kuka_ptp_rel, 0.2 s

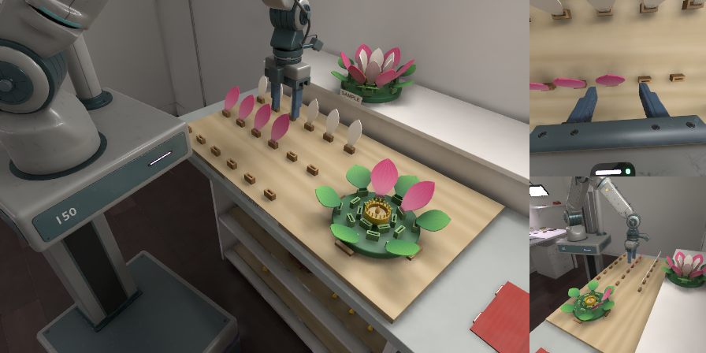R joints -49 44 27 103 -29 43 15, 244 467 124, 1 -5 -100, 98 -21 2, 61. Torso joints 572. Base. Camera 689 -186 549, -48 61 -63, 79 61 -2

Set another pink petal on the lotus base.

PTP_REL {A1 -1.56, A2 0.55, A3 -0.73, A4 0.44, A5 -0.39, A6 -1.32, A7 2.16}
